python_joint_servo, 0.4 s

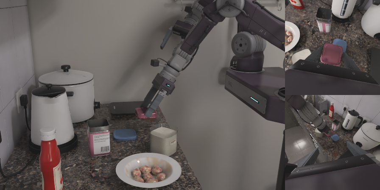R joints 61 9 123 49 73 26, 341 -304 313, 53 52 -66, 83 -48 28, 110. L joints -45 48 94 119 -29 100, 498 -91 122, 55 5 -84, 6 -100 -3, 81. Torso joints 797. Camera 654 1024 539, -12 -95 -30, -99 13 0
right.servo_j([1.059, 0.163, 2.139, 0.857, 1.267, 0.462])
right.gripper.move(0.110)
left.servo_j([-0.779, 0.842, 1.644, 2.074, -0.502, 1.747])
left.gripper.move(0.081)
torso.move(0.797)

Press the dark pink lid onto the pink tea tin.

left.servo_j([-0.613, 0.879, 1.406, 2.276, -0.578, 1.378])
left.gripper.move(0.071)
